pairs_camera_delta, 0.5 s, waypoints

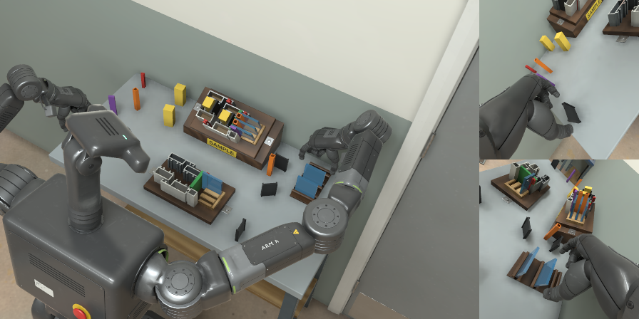R 212 11 1522, -7 62 78, -86 -43 27, 53, tips 15 1 125, 15 93 125, 6 44 74, -10 40 66, -21 39 60. L -458 -106 1585, -7 62 78, -81 42 -40, 41, tips 15 -9 125, 15 -85 126, 6 -44 75, -9 -40 65, -21 -39 60. Base. Camera 1277, 7 -62 -78

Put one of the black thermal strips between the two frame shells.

R: position x=+0 y=+0 z=+0 grip=-1 thumb thumb_x=+0 thumb_y=+0 thumb_z=+0 index index_x=+0 index_y=+0 index_z=+0 middle middle_x=+0 middle_y=+0 middle_z=+0 ring ring_x=+0 ring_y=+0 ring_z=+0 little little_x=+1 little_y=+0 little_z=-1 | L: position x=-1 y=+13 z=+16 rotation rx=-0.1 ry=+0.3 rz=+0.5 grip=-11 thumb thumb_x=+0 thumb_y=-7 thumb_z=+0 index index_x=+0 index_y=+8 index_z=+0 middle middle_x=+0 middle_y=+0 middle_z=+0 ring ring_x=+0 ring_y=+0 ring_z=-1 little little_x=+0 little_y=+0 little_z=+0 | base forward=+0 left=+0 turn_left=+0.0
